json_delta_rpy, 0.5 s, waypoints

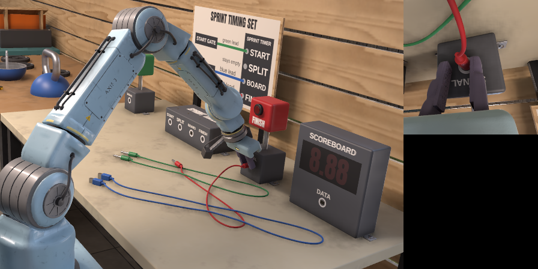R 684 115 56, 47 -2 -88, 2 100 -1, 26. Base. Camera -223 -891 552, 57 76 -30, 81 -58 8

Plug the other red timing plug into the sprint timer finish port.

{"arm": {"position": {"x": -45.5, "y": 17.6, "z": 36.0}, "rotation": {"roll": -0.1, "pitch": 0.0, "yaw": 11.7}}}
